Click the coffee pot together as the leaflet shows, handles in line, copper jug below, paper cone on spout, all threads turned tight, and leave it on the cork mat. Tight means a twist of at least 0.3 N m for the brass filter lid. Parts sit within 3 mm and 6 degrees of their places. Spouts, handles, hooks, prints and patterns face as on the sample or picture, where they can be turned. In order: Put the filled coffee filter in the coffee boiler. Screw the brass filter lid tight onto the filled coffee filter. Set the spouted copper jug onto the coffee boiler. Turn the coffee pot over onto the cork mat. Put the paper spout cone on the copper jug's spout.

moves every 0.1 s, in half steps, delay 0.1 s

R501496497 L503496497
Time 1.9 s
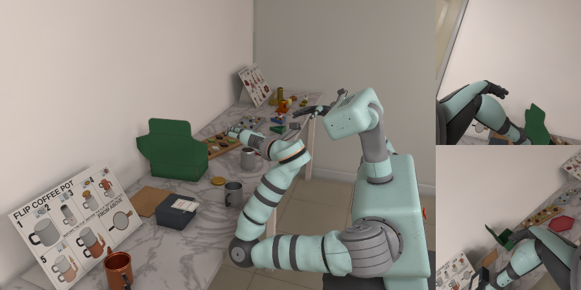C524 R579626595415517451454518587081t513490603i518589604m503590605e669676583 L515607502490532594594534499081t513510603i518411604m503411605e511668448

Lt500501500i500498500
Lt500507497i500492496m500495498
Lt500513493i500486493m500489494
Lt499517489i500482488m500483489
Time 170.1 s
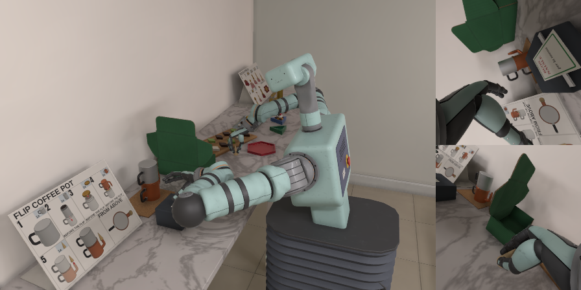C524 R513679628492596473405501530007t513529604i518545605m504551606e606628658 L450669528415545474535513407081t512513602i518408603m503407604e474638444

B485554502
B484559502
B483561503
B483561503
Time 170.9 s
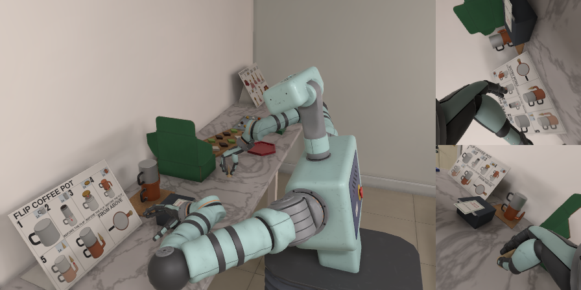C524 R503678574493596474404501528007t513529604i518545605m504551606e597628607 L442669474415545473536513408081t512513602i518408603m503407604e468638392

B492531501
B495520501
B498508501
hold
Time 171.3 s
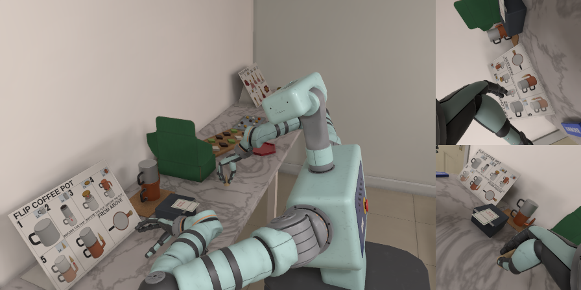C524 R501678561493596474404501528007t513529604i518545605m504551606e595628597 L440669460415545473537513408081t512513602i518408603m503407604e466638382

hold
hold
hold
hold
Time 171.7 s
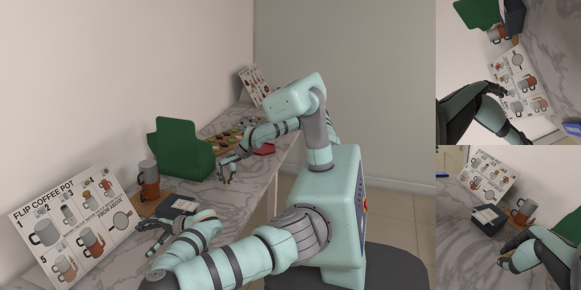C524 R501679563493596473404501528007t513529604i518545605m504551606e595628598 L440669462415545472537513408081t512513602i518408603m503407604e467638382

hold
hold
hold
R477496512500504500500
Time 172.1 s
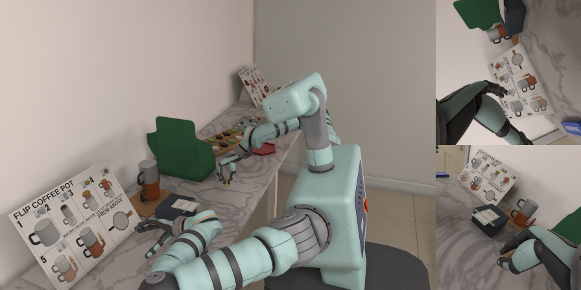C524 R501679562493596473404501528007t513529604i518545605m504551606e595628598 L440669462415545472537513408081t512513602i518408603m503407604e467638382

R450496526503508501500
R430496540503510501500
R416494548503514503500
R409492552505516502500
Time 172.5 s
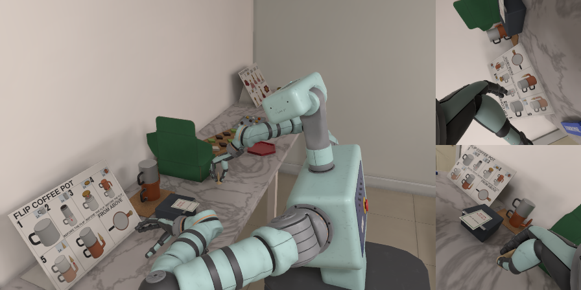C524 R491678568492596474405500533007t513529604i518545605m504551606e587636599 L440669462415545472537513408081t512513602i518408603m503407604e467638382

R409490552505518502500
R409488552506520504500
R410486553506522504500
R408486554506522504500
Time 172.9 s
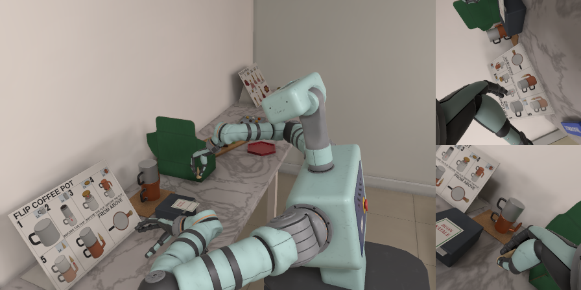C524 R468677581487597479411498546007t513529604i518545605m504551606e565645596 L440669462415545472537513408081t512513602i518408603m503407604e467638382

R408486554506522504500
R409484552506524504500
R409482552506526504500
R408480550506524504500
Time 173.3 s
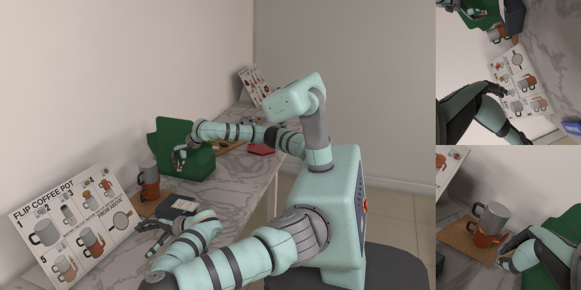C524 R447674593483597484420496560007t513529604i518545605m504551606e545646589 L440669462415545472537513408081t512513602i518408603m503407604e467638382

R413480545506522504500
R431496533506518504500
R452514524503514503500
R476526515503508503500
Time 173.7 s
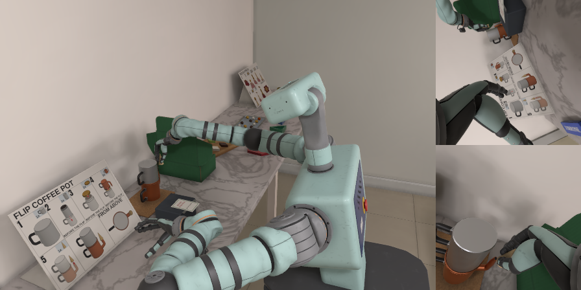C524 R429673602480597489430493571007t513529604i518545605m504551606e527642576 L440669461415545472537513408081t512513602i518408603m503407604e467638382

R496532506
R503522501
hold
hold
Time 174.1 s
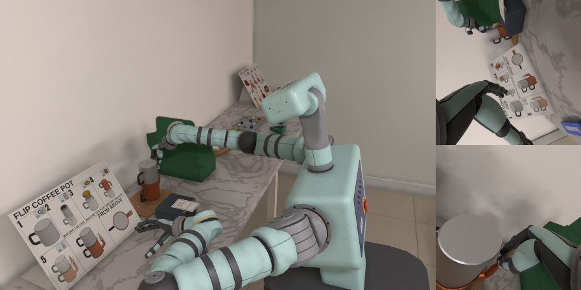C524 R427679603479597491431492572007t513529604i518545605m504551606e526644575 L440669462415545472537513408081t512513602i518408603m503407604e467638382

hold
hold
hold
R506496499
hold
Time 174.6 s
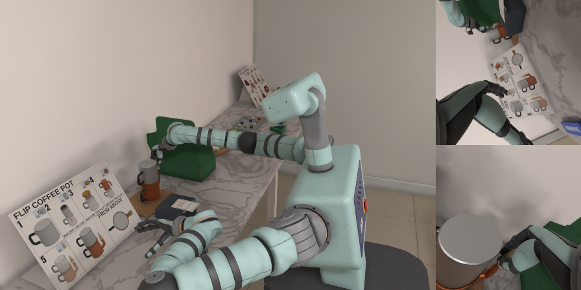C524 R427679603479597491432492572007t513529604i518545605m504551606e526644575 L440669461415545472537513408081t512513602i518408603m503407604e467638382

hold
hold
R502506495
R503518492502500499500
R504522494
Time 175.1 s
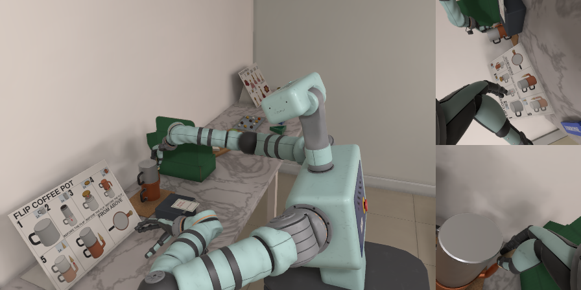C524 R427680603479597491432492572007t513529604i518545605m504551606e526645575 L440669461415545472537513408081t512513602i518408603m503407604e467638382

R504522498
R504522500
R504518498
R504508498501500502500
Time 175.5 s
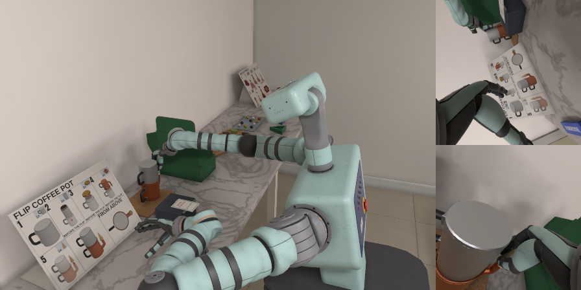C524 R427686603479597492432492572007t513529604i518545605m504551606e526648574 L440669462415545472537513408081t512513602i518408603m503407604e467638382

hold
hold
hold
Rt500503500i500499500m500497499
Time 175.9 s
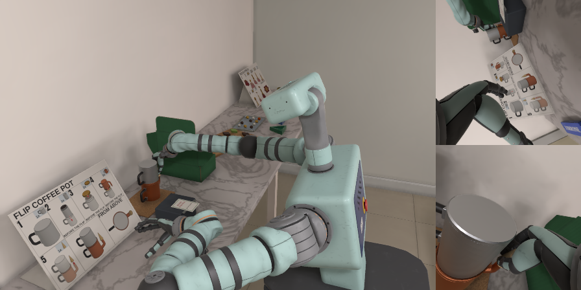C524 R427687603479597492432491572007t513529604i518545605m504551606e526648574 L440669462415545472537513408081t512513602i518408603m503407604e467638382

R503498497t500499500i500499500m500499500
Ri500501500m500501500
R504498498t500498500i500502500m500502500
Rt500498500i500503500m500503500
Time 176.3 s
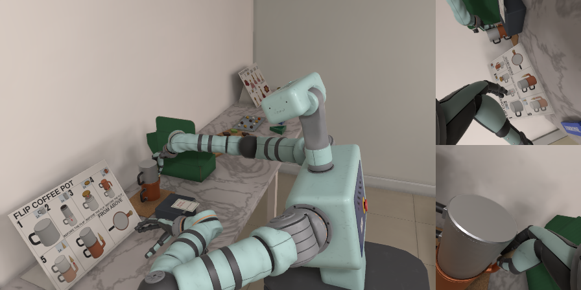C524 R427687603479597492432491572009t513527604i518546605m504552606e526648574 L440669462415545472537513408081t512513602i518408603m503407604e467638382

Rt500497500i500504500m500503500
Rt500492500i500512500m500507499
Rt500489500i500515500m500509499
Rt500492500
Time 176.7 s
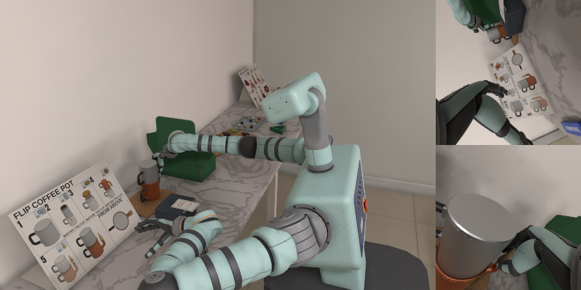C524 R427688603479597492432491572021t513522604i518554605m504557606e526648574 L440669462415545472537513408081t512513602i518408603m503407604e467638382

hold
hold
hold
hold
R508476499
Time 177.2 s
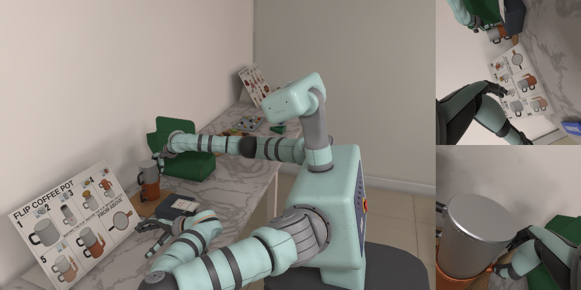C524 R427688603479597492432491572035t513516604i518563605m504563605e526648574 L440669462415545472537513408081t512513602i518408603m503407604e467638382

R513454501
R520434504
R527426501497502499500
R550440484487506499500e539482537
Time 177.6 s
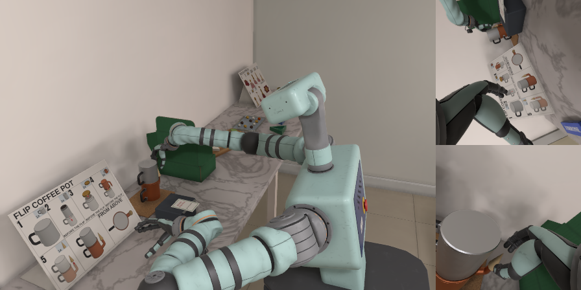C524 R431675603479597492432491573035t513516604i518563605m504563605e530644579 L440669462415545472537513408081t512513602i518408603m503407604e467638382

R574464469476510500500
R587480463469512499500
R589486460466510498500
R583488461471508498500
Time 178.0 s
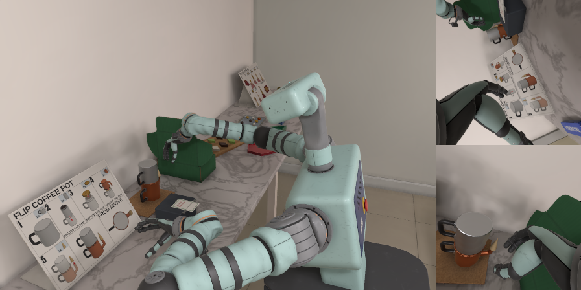C524 R448670595477594474438507578035t513516604i518563605m504563605e546645590 L440669462415545472537513408081t512513602i518408603m503407604e467638382

R576488464475506498500
R561490470480504496500
R545494478485502496500
R524496485
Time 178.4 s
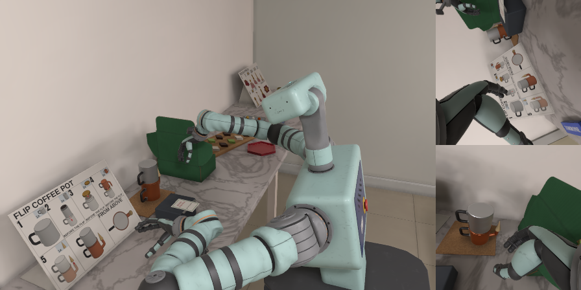C524 R461668589477590462441519579035t513516604i518563605m504563605e558643595 L440669462415545472537513408081t512513602i518408603m503407604e467638382

hold
hold
hold
hold
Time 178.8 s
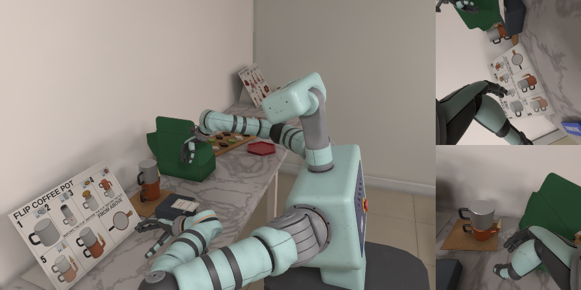C524 R462668588478589461441520578035t513516604i518563605m504563605e558643595 L440669462415545472537513408081t512513602i518408603m503407604e467638382

R504496498500502500500
hold
hold
hold
hold
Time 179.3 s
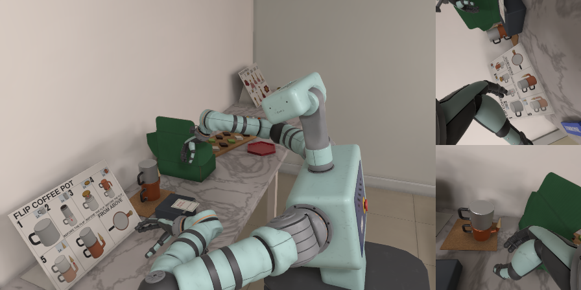C524 R462668588478589461442520579035t513516604i518563605m504563605e558643595 L440669462415545472537513408081t512513602i518408603m503407604e467638382

hold
hold
hold
hold
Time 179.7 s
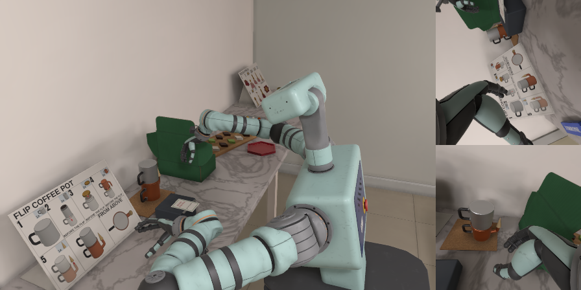C524 R462668588478589461442520579035t513516604i518563605m504563605e558643595 L440669462415545472537513408081t512513602i518408603m503407604e467638382

hold
hold
hold
hold
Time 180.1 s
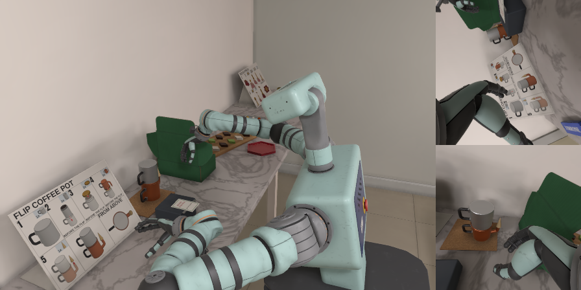C524 R462668588478589461442520579035t513516604i518563605m504563605e558643595 L440669462415545472537513408081t512513602i518408603m503407604e467638382

done
